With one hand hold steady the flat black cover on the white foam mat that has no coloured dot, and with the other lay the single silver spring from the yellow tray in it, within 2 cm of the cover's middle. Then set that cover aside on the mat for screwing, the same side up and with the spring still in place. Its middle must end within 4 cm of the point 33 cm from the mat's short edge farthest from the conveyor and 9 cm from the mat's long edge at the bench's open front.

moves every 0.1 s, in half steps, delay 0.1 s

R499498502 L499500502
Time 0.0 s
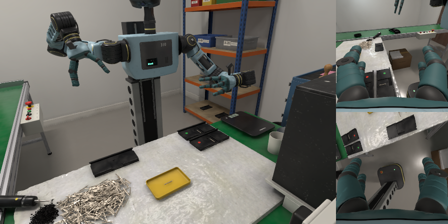C526 R421550440537590477409530473111t519434631i519566631m481566631r481434631e359527511 L544574467405507469469505595112t519566631i519434631m481434631r481566631e574587556

hold
hold
L501498503
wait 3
R501500503
hold
Rt500501500i500499500m500499500r500501500 Lt500499500i500501500m500501500r500499500
R504500499t500512500i500488500m500488500r500512500 Lt500488500i500512500m500512500r500488500
R511502491497498501500 Lt500492503i500512504m500512504r500488504
R527508475493498502500t500511499i500489499m500489499r500511499 Lt500497500i500504500m500504500r500496500
R546514458490496503500t500511499i500490499m500490499r500510499 Lt500498499i500502499m500502499r500498499
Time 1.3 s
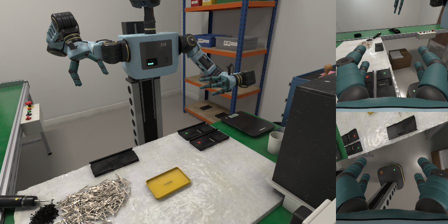C526 R423550439537590477409530472094t519445631i519556632m481556632r481444632e359527510 L544574467405507469469505595099t519558633i519443633m481443633r481557633e574587556

R563522443487496502500t500512496i500489498m500489498r500511498 Lt500500498i500499498m500499498r500501498
R579526430484494503500t500512489i500488492m500488492r500512492 Lt500498499i500501499m500501499r500499499
R588528422482492504500t500507491 Lt500498500i500503500m500503500r500497500
R593528418482492504500t500503493i500494491m500494491r500506491 Lt500486502i500521502m500521502r500479502
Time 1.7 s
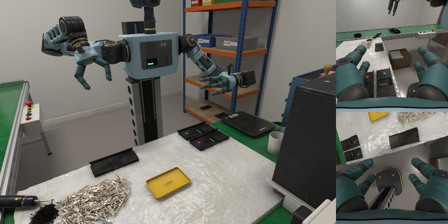C526 R433554429535589472409526468066t519460624i519542627m481542627r481458627e360525498 L544574467405507469469505595097t519557631i519444631m481444631r481556631e574587556

R595526418480492504500t500505500i500491499m500491499r500509499 L496498499t500499500i500501500m500501500r500499500
R596526416480494504500t500501500i500499498m500499498r500501498 L491496495501498496500t500491501i500513501m500513501r500487501
R595526418480494504500t500499500i500501498m500501498r500499498 L480492485504496493500t500505499i500492498m500492498r500508498
R596526416480494504500t500498499 L467486472508492490500t500504499
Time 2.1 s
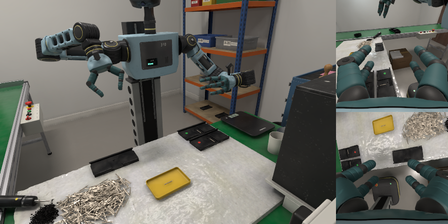C526 R448559415534587465410520461056t519464621i519536623m481536623r481464623e365528476 L543574466405508469469505595078t519548632i519454633m481454633r481546633e574587555

R595526418480494504500t500499499i500501498m500501498r500499498 L455482459511490485500
R596526416480494504500e586564402 L445476450515488482500
R597524419480492504500 L438472445515486480500
R597522419478492503500 L435470442516486478500
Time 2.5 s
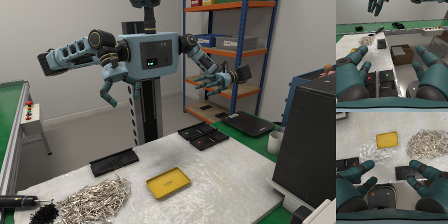C526 R464564400533585458411513456060t519462620i519538620m481538620r481462620e378539457 L536571459408519465464501593091t519554631i519446631m481446631r481554631e575585551

R597522419478492503500 L435470442517484476500
R597522419477494505500 L435470442517484476500
R591522423480494504500 L440470446517482476500
R584518431482494504500 L445470450516484478500
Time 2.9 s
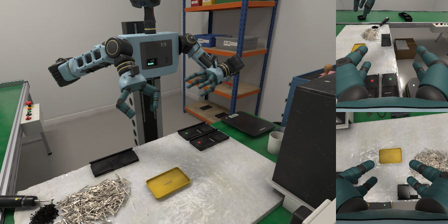C526 R478567388534581452413507451060t519462620i519538620m481538620r481462620e394547445 L526567450414532461458497591092t519554631i519446631m481446631r481554631e575580542

R567514445484496503500 L457474460513486481500
R551508462487496502500 L467480472509490486500
R530504479 L480488485
hold
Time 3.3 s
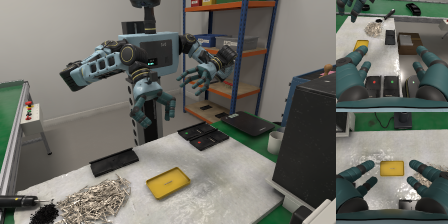C526 R491570377533578446415501448060t519462620i519538620m481538620r481462620e407550440 L518563442422546457450495586092t519554631i519446631m481446631r481554631e575574532

R505498497 L498496499501498498500
L499498502
hold
hold
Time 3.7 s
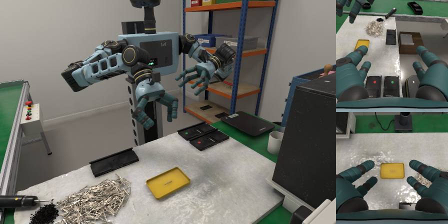C526 R493570376534577445415500448060t519462620i519538620m481538620r481462620e409550440 L517563441423547457449495586092t519554631i519446631m481446631r481554631e575573531

hold
hold
R499496504 L501498504
hold
L501498504
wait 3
R501506504e503506499 L501506504e501506498
R501518504e503518499 L501518504e501518498
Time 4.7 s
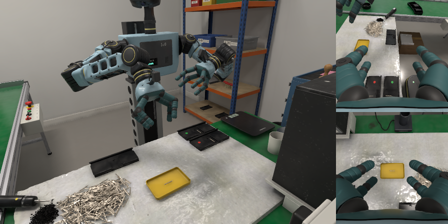C526 R493570376534577445415500448060t519462620i519538620m481538620r481462620e409550440 L517563441423547457449495586092t519554631i519446631m481446631r481554631e575573531

R501534504e503534499 L499534504e501534498
R499548502e503546499 L499548502e499546497
R499560502e502556501 L499562502e497556501
R499560502e502556501 L501562503e497556501
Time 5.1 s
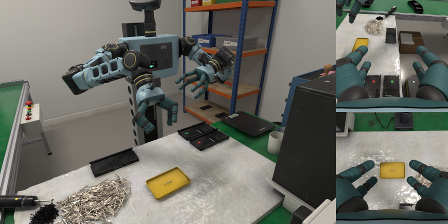C526 R493575376534577445415500448060t519462620i519538620m481538620r481462620e408554440 L517568441423547457449495586092t519554631i519446631m481446631r481554631e575578531

R499556502e503554499 L501556503e498554499
R501552503e504552499 L501552503e499552497
R501552503e504554499 L499552502e499552497
R501548503e504552499 L499550502e499550497
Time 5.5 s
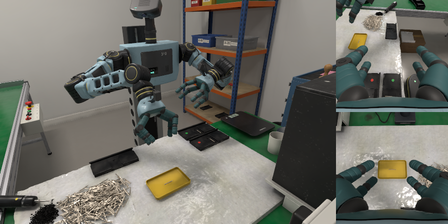C526 R493585376534577445415500448060t519462620i519538620m481538620r481462620e408563440 L517578441423547457449495586092t519554631i519446631m481446631r481554631e575587532

R499550502e503552499 L499550502e499550497
R499550502e503552499 L501550503e501550498
R499550504e503554499 L501550503e501552498
R499552502e504554499 L501552503e499554497
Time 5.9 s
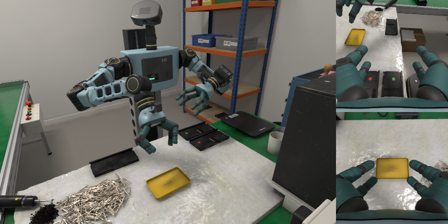C526 R493594376534577445415500448060t519462620i519538620m481538620r481462620e408572440 L517586441423547457449495586092t519554631i519446631m481446631r481554631e575596532

R501548503e504554499 L499550502e499552497
R501550503e504552499 L499550504e499552497
R501548503e504552499 L499550504e499552497
R499548504e503552499 L501548503e501550498
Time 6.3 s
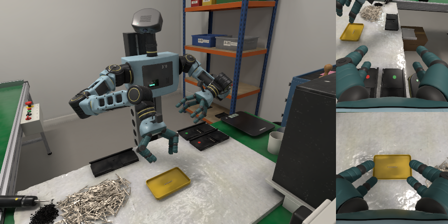C526 R493603376534577445415500448060t519462620i519538620m481538620r481462620e408581440 L517595441423547457449495586092t519554631i519446631m481446631r481554631e575604532

R499538502e505548497 L501540503e500546494
R499524502e505534497 L501526503e500532494
hold
L499502502
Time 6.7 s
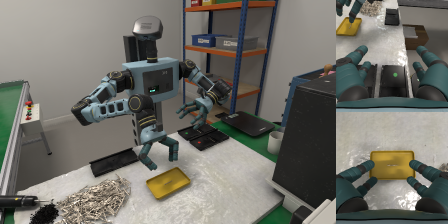C526 R493610376534577445415500448060t519462620i519538620m481538620r481462620e409589440 L517602441423547457449495586092t519554631i519446631m481446631r481554631e575612531

hold
hold
hold
R503504499
R504510495
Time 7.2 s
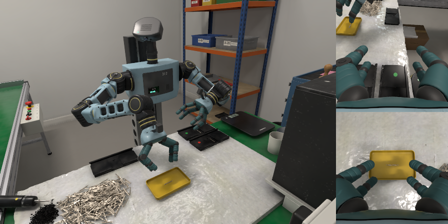C526 R493610376534577445415500448060t519462620i519538620m481538620r481462620e409589440 L517603441423547457449495586092t519554631i519446631m481446631r481554631e575613531

R508520488
R513530481
R513536479
R513540481
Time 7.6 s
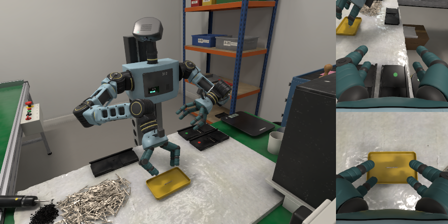C526 R494614373534577445415500448060t519462620i519538620m481538620r481462620e410590439 L517603441423547457449495586092t519554631i519446631m481446631r481554631e575613531

R509536486
R507532492
R503522497
R500514500
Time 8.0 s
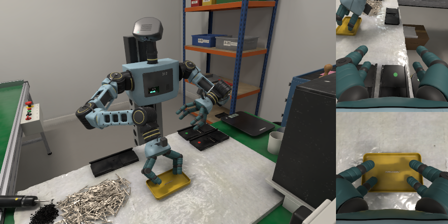C526 R496619371534577445415500448060t519462620i519538620m481538620r481462620e412592439 L517603441423547457449495586092t519554631i519446631m481446631r481554631e575613531

R500510500
hold
hold
hold
R499508502
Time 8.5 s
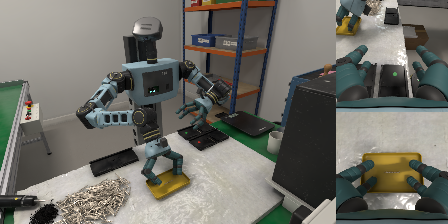C526 R496620371534576445415500448060t519462620i519538620m481538619r481462620e413593439 L517603442423547457449495586092t519554631i519446631m481446631r481554631e575613531

R498508506m500500501
R495506509
R491504514
R487502519m500500501r500499501
R485502525
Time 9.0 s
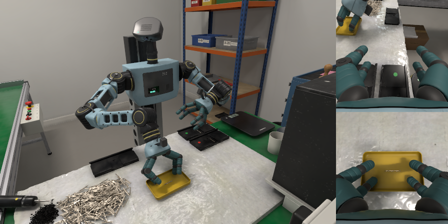C526 R495620372534576445415500448060t519462620i519538620m481538620r481462620e412593440 L517603441423547457449495586092t519554631i519446631m481446631r481554631e575613531

R485500526
R486500529m500500501
R486500529
R487500525
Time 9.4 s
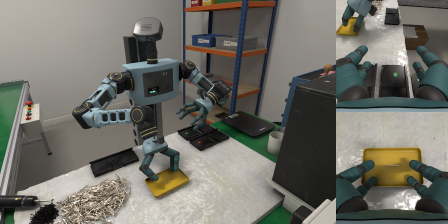C526 R493620376534576445415500448060t519462620i519538620m481538620r481462620e408593441 L517603441423547457449495586092t519554631i519446631m481446631r481554631e575613531

R491500520
R494500513
R497494508m500501500
R499486502501500503500t500508494i500491493m500492493r500509493
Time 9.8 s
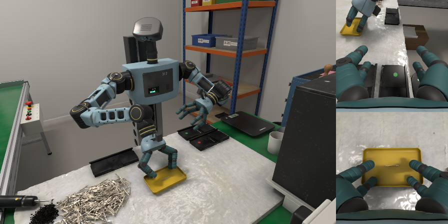C526 R491620379534576445415500448060t519462620i519538620m481538621r481461621e405593441 L517603441423547457449495586092t519554631i519446631m481446631r481554631e575613531

R501476496501494504500t500513489i500488489m500488489r500513489
R503468492501486509500i500489490m500489490r500512490
R501470492504470514500t500509494i500491494m500491493r500509493
R499474491507454523500t500509498i500490497m500491497r500509497
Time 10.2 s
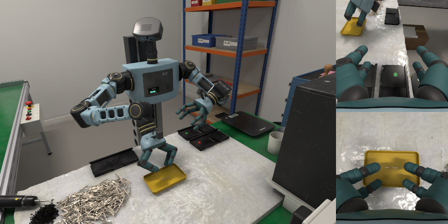C526 R492616378534578447417498444035t519474610i519526610m481527611r481474611e406591441 L517603441423547457449495586092t519554631i519446631m481446631r481554631e575613531

R495484490511438531500t500501499i500498499m500498499r500502499
R492492491511428537500t500506497i500491495m500491495r500509495
R491498490512422540500t500502499i500498499m500498499r500502499
R492500493511418542500t500507497i500491495m500491495r500509495
